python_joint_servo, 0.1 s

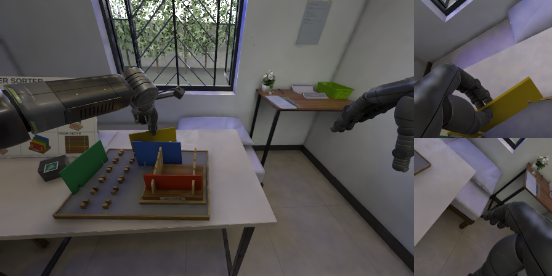R joints 151 73 -86 114 -83 100 -138, 426 -335 276, 0 0 -100, 100 0 0, 96, tips 15 -12 123, 21 106 124, 4 106 125, -13 107 122, -28 104 102. L joints 129 14 -113 60 82 -66 64, 743 110 131, 6 1 -100, -97 -24 -6, 0, tips 15 -39 123, 23 -53 125, 6 -53 125, -10 -42 56, -22 -42 51. Torso joints 123. Base. Camera 226 -14 431, 83 -12 -54, -12 -99 3
right.servo_j([2.634, 1.274, -1.500, 1.986, -1.442, 1.750, -2.416])
right.gripper.move(0.096)
right.move_thumb(0.015, -0.012, 0.123)
right.move_index(0.021, 0.106, 0.124)
right.move_middle(0.004, 0.106, 0.125)
right.move_ring(-0.013, 0.107, 0.122)
right.move_little(-0.028, 0.104, 0.102)
left.servo_j([2.245, 0.245, -1.969, 1.054, 1.436, -1.149, 1.110])
left.gripper.move(0.000)
left.move_thumb(0.015, -0.039, 0.123)
left.move_index(0.023, -0.053, 0.125)
left.move_middle(0.006, -0.053, 0.125)
left.move_ring(-0.010, -0.042, 0.056)
left.move_little(-0.022, -0.042, 0.051)
torso.move(0.123)
base.move(0.000, 0.000, 0.000)

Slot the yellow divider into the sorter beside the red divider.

right.servo_j([2.635, 1.274, -1.499, 1.986, -1.441, 1.751, -2.416])
left.servo_j([2.299, 0.224, -1.952, 0.993, 1.496, -1.197, 1.037])
left.move_thumb(0.017, -0.053, 0.118)
left.move_index(0.022, -0.047, 0.122)
left.move_middle(0.006, -0.046, 0.122)
left.move_ring(-0.011, -0.043, 0.056)
